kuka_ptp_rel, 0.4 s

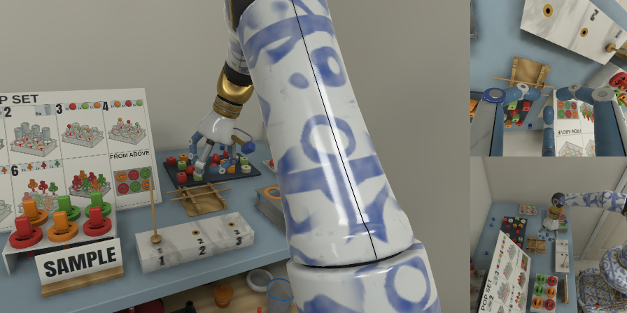R joints -3 32 -25 86 35 65 -114, 593 -52 118, 15 28 -95, 13 95 30, 27, tips 0 -21 133, 19 10 132, -18 11 133. Torso joints 474. Base. Camera -21 174 438, 82 -41 -40, -43 -90 5

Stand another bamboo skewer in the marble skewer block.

PTP_REL {A1 -0.38, A2 3.19, A3 1.45, A4 -4.77, A5 -7.12, A6 -1.33, A7 -10.53}
GRIP(26.8)
